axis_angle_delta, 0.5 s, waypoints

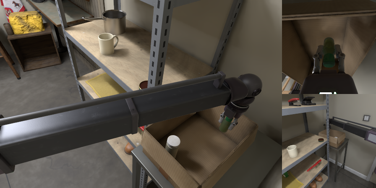R 962 425 143, 0 0 -100, 71 -70 0, 31. Camera 658 -52 711, -5 72 -69, 99 10 4

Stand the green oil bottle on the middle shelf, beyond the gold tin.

position: -0.1 0.0 7.3; gripper: 2.0
